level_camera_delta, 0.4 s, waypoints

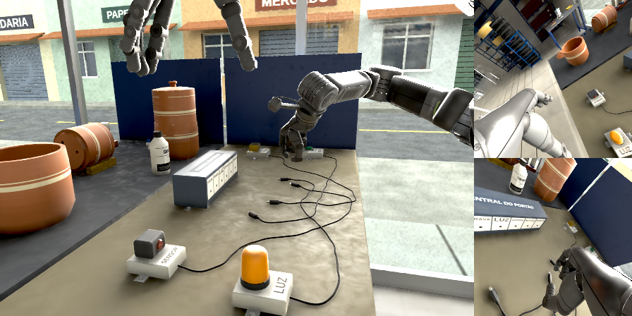R 141 258 897, 0 100 0, -30 0 95, 15, tips 17 26 107, 17 68 108, 6 43 75, -10 40 66, -22 39 60. L -45 -6 389, 0 100 0, 98 0 -22, 96, tips 15 12 123, 21 -106 124, 4 -106 125, -13 -107 122, -28 -104 102. Base. Camera 351, -1 26 96, 100 3 0

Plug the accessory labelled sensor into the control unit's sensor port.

R515521514501548500501t500500500i500500500m500500500r500500501l501500501 L500500500 B500500500
